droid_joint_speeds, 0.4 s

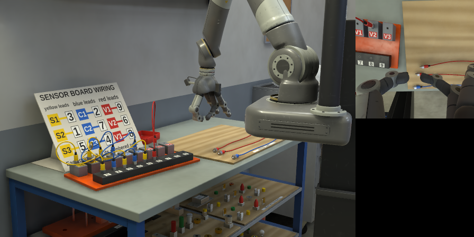R joints 18 26 -22 121 10 38 45, 433 -274 144, 5 -2 -100, -31 -95 0, 24, tips 0 -25 157, 30 124 157, 0 23 161, -30 123 159. Torso joints 865. Base. Camera -159 1385 506, 38 -90 -20, -92 -39 1

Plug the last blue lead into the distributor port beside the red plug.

[-0.06, 0.16, -0.37, 0.27, 0.40, 0.07, 0.96, 0.84, 0.000, 0.000, 0.000, 0.000, 0.000, 0.000, 0.000, 0.000, 0.000, 0.000, 0.000, 0.000, 0.000, 0.000, 0.000, 0.000]
